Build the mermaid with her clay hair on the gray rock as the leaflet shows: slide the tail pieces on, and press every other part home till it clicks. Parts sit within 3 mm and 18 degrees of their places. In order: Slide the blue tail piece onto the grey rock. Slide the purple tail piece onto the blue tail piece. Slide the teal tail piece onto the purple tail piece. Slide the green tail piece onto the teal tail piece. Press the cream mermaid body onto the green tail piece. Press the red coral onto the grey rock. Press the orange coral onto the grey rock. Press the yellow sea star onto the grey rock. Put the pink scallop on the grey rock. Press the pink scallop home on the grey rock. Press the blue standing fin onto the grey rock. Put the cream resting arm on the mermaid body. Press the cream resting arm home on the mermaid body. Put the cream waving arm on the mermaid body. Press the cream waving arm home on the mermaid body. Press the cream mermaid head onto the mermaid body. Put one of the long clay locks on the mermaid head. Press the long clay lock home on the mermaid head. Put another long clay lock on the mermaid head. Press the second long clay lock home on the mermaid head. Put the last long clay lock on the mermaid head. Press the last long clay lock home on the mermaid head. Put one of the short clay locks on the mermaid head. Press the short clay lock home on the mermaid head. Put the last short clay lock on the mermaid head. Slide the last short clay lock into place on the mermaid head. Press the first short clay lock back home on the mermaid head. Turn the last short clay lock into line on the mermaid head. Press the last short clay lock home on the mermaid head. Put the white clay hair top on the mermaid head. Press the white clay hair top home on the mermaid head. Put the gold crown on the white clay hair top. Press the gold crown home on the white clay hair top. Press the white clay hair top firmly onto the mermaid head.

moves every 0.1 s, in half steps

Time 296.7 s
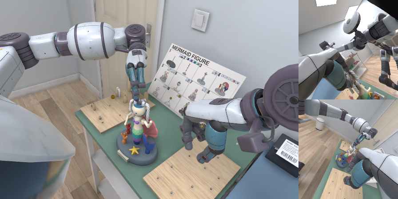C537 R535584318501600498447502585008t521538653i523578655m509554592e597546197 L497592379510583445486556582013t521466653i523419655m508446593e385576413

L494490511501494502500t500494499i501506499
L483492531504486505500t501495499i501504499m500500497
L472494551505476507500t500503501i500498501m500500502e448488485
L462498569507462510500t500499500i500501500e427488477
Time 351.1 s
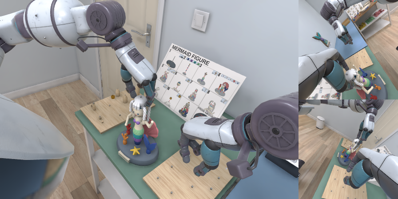C537 R536597318501600498447502585007t521538653i523578655m508554593e599551196 L502588370511598514420500559025t521474653i522412655m509445579e371561408

L491484508490502491500t500506500m500500507
L485488515478502484500t501503500i500496500m500500507
L478492520466504476500m500500508
L476496521459506472500t500499500m500500507
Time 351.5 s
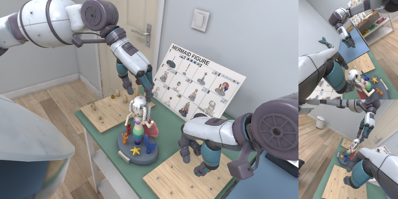C537 R536597318501600498447502585007t521538653i523578655m508554593e599551196 L499585372521598500422517560034t521479653i522405655m509445587e362566405

L478500520459504470500m500501506
R502500499 L481506517461504469500
L483510516465504474500
L485510515472502480500
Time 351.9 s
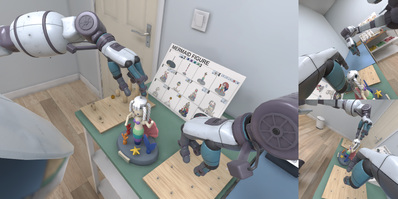C537 R536597318501600498447502585007t521538653i523578655m508554593e599552195 L496585374540588474430548553032t521478653i522406655m509446592e349573398

L490508511482502488500
L492508508
L497506503497500499500
hold
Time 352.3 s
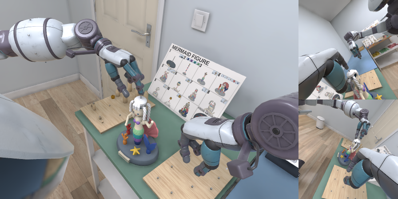C537 R536597318501600498447502585007t521538653i523578655m508554593e599552196 L494587376545583467433556549032t521478653i522406655m509446592e346575396

hold
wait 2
L499502498
L501504497
L501508497
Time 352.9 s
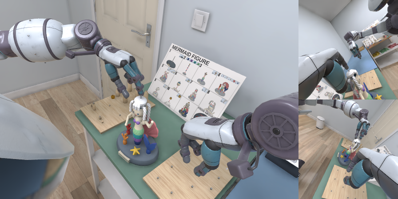C537 R536597318501600498447502585007t521538653i523578655m508554593e599551196 L494587375545583467433556549032t521478653i522406655m509446592e345575396

L499510498
L498510501
L499510503
L499510503
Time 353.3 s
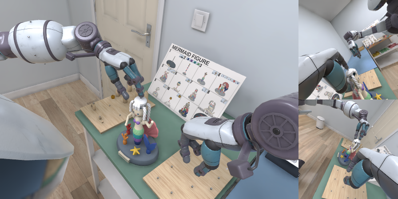C537 R536597318501600498447502585007t521538653i523578655m508554593e599551196 L494589375545583467433556549033t521478653i522404655m509446592e345575396

L499512503
L501516502i500504499
L501518502
L502520499i500508499
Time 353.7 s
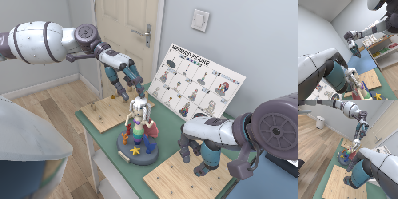C537 R536597318501600498447502585007t521538653i523578655m508554593e599551196 L494590376546582466434557549036t521478653i521399654m509446592e345575396

L502522499i501510500
L503524501i501512500
L503526501i501515500
L501502502500500500500i502517500
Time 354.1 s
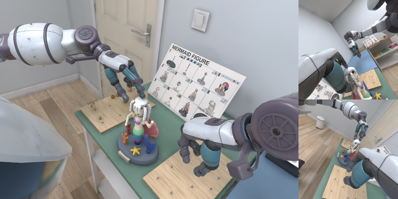C537 R536596317501600498447502585007t521538653i523578655m508554593e599551196 L494591376547582466435558549037t521478653i520396654m509446592e344576395

L503500501502500504500i502520499
Li502518499
Li502515499
hold
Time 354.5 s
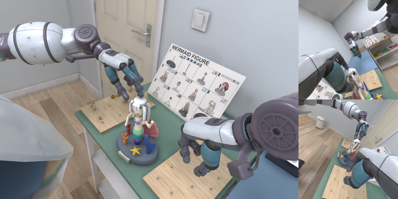C537 R536597318501600498447502585007t521538653i523578655m508554593e599552196 L494589376547581466434558548032t521478653i521405655m509446592e344575395

hold
L502510499
L502498499502502506500t500503500i501510499
L501486497i501508499
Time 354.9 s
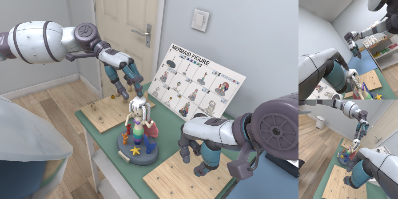C537 R536597318501600498447502585007t521538653i523578655m508554593e599552196 L494588375546582466434557549031t521479653i522411655m509446592e345575396

L500486500i501505499
L499490498503500503500i500500499
L505486491509498507500i499492501
L513482484519498514500i499490501
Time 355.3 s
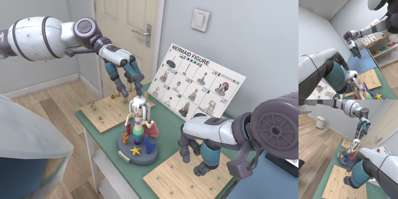C537 R536597318501600498447502585007t521538653i523578655m508554593e599552196 L494586375543585470432552551033t521481653i522409654m509446592e346575397

L520486481531498521500
L524494479540496528500
L524498479543496529500i500498500
L523498482540496526500e571462533
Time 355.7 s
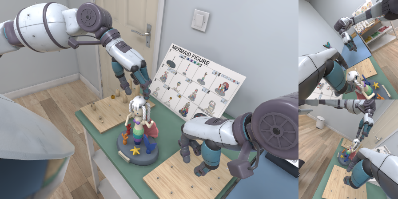C537 R536597318501600498447502585007t521538653i523578655m508554593e599551196 L498585372525597496423523560036t521481653i522403655m509446592e358570403

L520502485534496523500e564458527
L515504489527496517500e556466519
L510504493518498512500
L507506495511498506500
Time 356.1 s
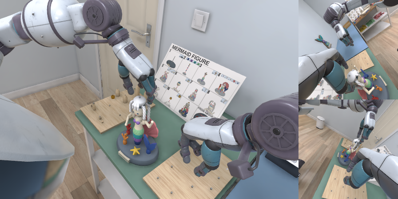C537 R536597318501600498447502585007t521538653i523578655m508554593e599552196 L501586370514598513421504561037t521481653i522403655m509446592e369564408

L504502498505500502500
L501502497503500501500
L500500500
hold
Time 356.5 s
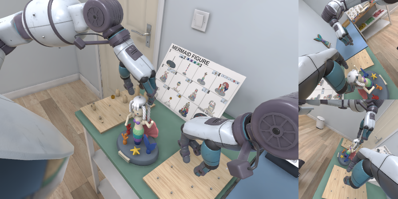C537 R536597318501600498447502585007t521538653i523578655m508554593e599551196 L501586370514598515420502560037t521481653i522403655m509446592e371563408

hold
L496506502498492494500
L494512502498486490500
L494516501499490492500
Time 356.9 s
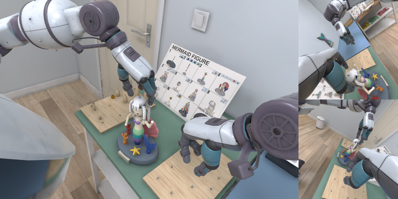C537 R536597318501600498447502585007t521538653i523578655m508554593e599552196 L501588370517597515417506556037t521481653i522403655m509446592e367564407

L497514499
L501510502
hold
hold
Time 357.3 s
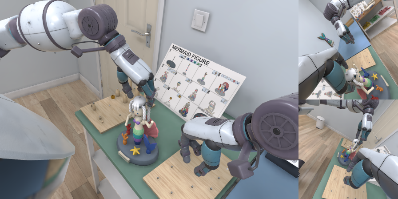C537 R536597318501600498447502585007t521538653i523578655m508554593e599552196 L501589371517597515417506555037t521481653i522403655m509446592e366566407

hold
Lt501498500i500502500
Lt500495500i500505500
Lt500495500
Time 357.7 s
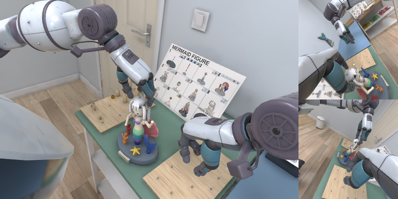C537 R536597318501600498447502585007t521538653i523578655m508554593e599552196 L501589371517597515417506555032t521479653i522406655m509446592e366565407

Lt500495500i500505500
Lt500496500i500505500
Lt500496500i501505500
Lt500496500i501505500
